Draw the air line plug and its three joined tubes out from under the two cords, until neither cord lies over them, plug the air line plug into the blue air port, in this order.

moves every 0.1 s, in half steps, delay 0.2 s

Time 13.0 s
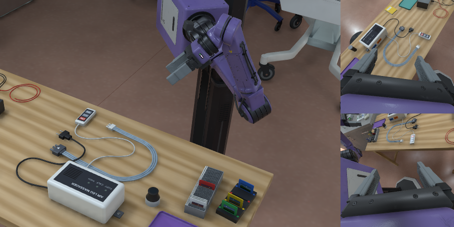C537 R451695687519561423407536505094e467686805 L510704561427567483500524597094e585742582

hold
R500496500 L500496500
R500484500e500484500 L500484500e500484500
R500466500e500466500 L500466500e500466500
R500446500e500448500 L500446500e499446497
R500430500e499436497 L500430500e499432491
R500430500e499436497 L502430501e498432493
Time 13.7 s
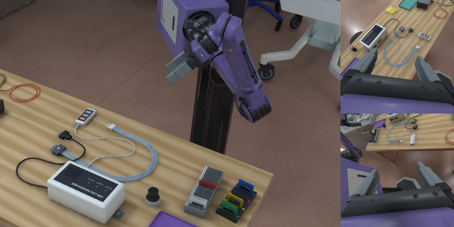C537 R451693687519561423407536505094e467685805 L510702561427567483500524597094e585741581

R500434500e500438500 L500434500e499436496
R500440500e500440500 L500440500e500440500
R500442500e500440500 L500440500e500442500
R500442500e500442500 L500442500e499442502
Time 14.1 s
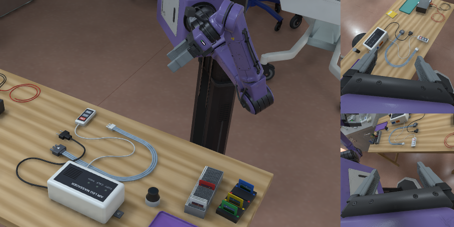C537 R451683687519561423407536505094e467676805 L510692561427567483500524597094e585731580

R500442500e500442500 L500442500e501442503
R500450500e501446503 L500450500e501450509
R500466500e501458503 L500466500e503464509
hold
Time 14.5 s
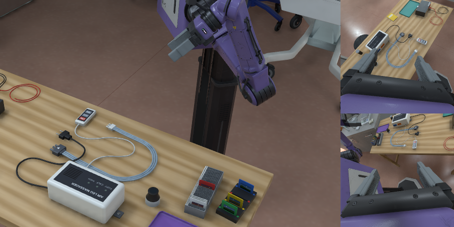C537 R451674687519561423407536505094e467667805 L510683561427567483500524597094e585722580

hold
hold
hold
R500498500 L492514491502496501500
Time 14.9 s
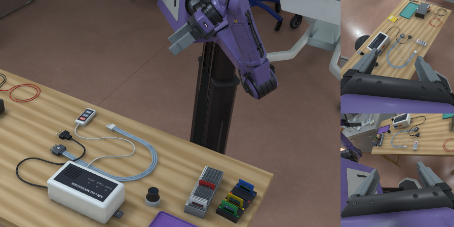C537 R451670687519561423407536505094e467662805 L510679561427567483500524597094e585718582

L485532481504490499500
L472560462506484500500
L461586444509476499500
L453606430509472499500
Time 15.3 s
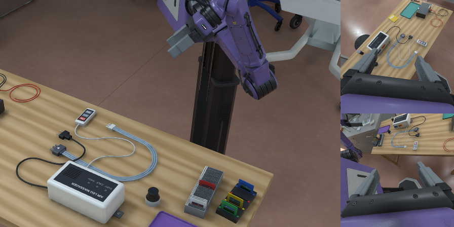C537 R451670687519561423407536505094e467661805 L509681559428567482497523597094e585718582

L448618425511468499500
L448624425511466499500
L452630426511464499500e506528540
L459634430511462499500e521512538
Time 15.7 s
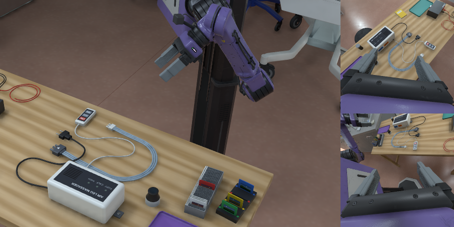C537 R451670687519561423407536505094e467661805 L502696549431568476484518597094e585724587

L467640433513460500500e535494534
L479646441513458500500e543482530
L490650446515458500500e547472525
L501654456515458500500e547466523
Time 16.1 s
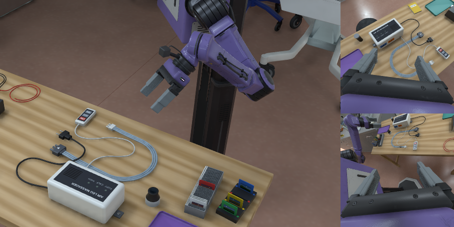C537 R451670687519561423407536505094e467661805 L496716539437571468465512593094e586727593

L511654464515458500500e543460516
L518652470513458498500e537458508
L522644476513460498500e531456495
L521620481511466499500e521460488
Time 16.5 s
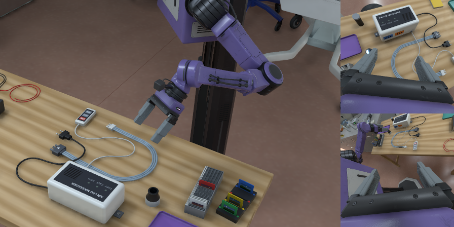C537 R451670687519561423407536505094e467661805 L495739532445574461446505584094e593723596

L517592486508474501500e515466486
L511558491e508476488
Le504486493
hold
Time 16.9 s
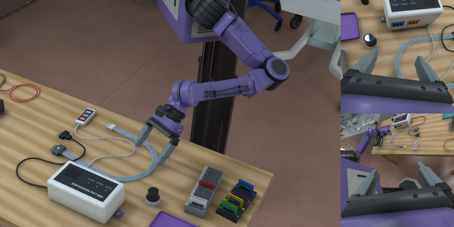C537 R451670687519561423407536505094e467661805 L498756529452576456432500574094e597717595

hold
hold
hold
L494514500501502498493e497490489
L486530498501504498500e495480475
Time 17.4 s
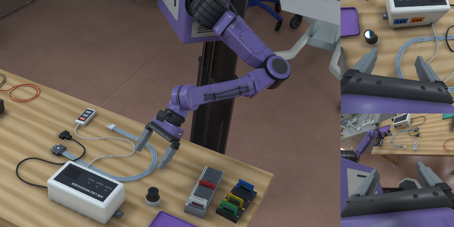C537 R451670687519561423407536505094e467661805 L498759529453576455431500572094e597715594

L478550497501506498493e489470461
L473562498500508500500e484474457
L475564498500506500493e483488467
L484560499e483502480
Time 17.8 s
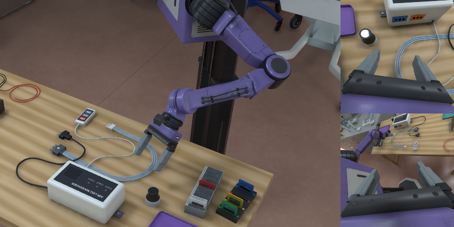C537 R451670687519561423407536505094e467661805 L496764528453577457432500574082e597713591

L490552499500502500493e486512491
L496544501
L497530501500502500493
hold
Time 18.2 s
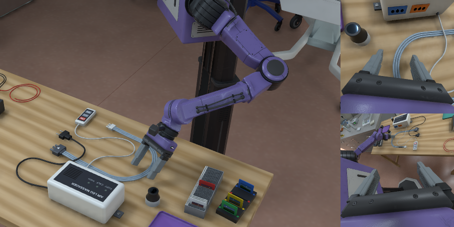C537 R451670687519561423407536505094e467661805 L494773528452577458434500575068e594712587

L500506500500500500493
hold
L503502499500500500493
hold
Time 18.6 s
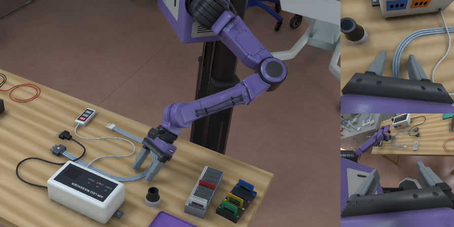C537 R451670687519561423407536505094e467661805 L493775528452577458434500575054e593713587

L503502499500500500493
hold
L500502500501500498493
R500500500
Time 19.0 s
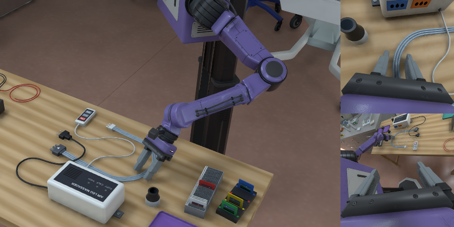C537 R451670687519561423407536505094e467661805 L493775528452577458434500576041e593713587

L500502500501500498493
L500502500500500500500
L501502498500500500493
hold
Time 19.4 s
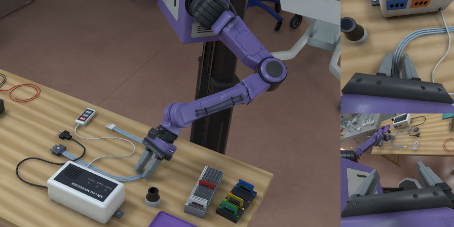C537 R451670687519561423407536505094e467661805 L493775528452577458434500576027e593713587

L501502498500500500493
hold
L501502498500500500494
hold
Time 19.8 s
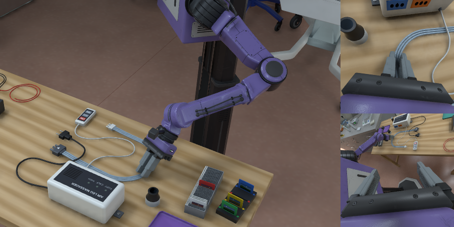C537 R451670687519561423407536505094e467661805 L494775528452577458434500576015e593713587

hold
hold
L501502498500500500495
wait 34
L498486499495498494500
L493466502492498487500
L486430506486500477500
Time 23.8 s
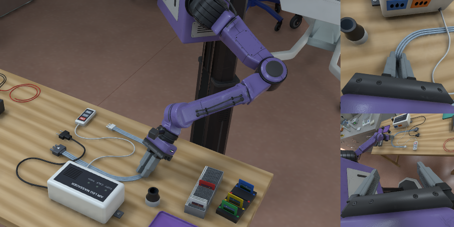C537 R451670687519561423407536505094e467661805 L494775528452577458435500576014e593713587

L480402510481500467500
L472382516475504461500
L464372522472508457500
L454368527470512457500
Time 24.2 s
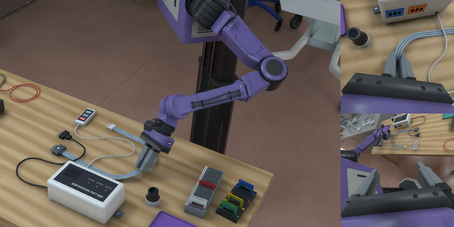C537 R451670687519561423407536505094e467661805 L492768529458579454435510575014e592709583

L445368533470514457500
L438370537471520459500
L432374543470524461500
L427378546470528461500
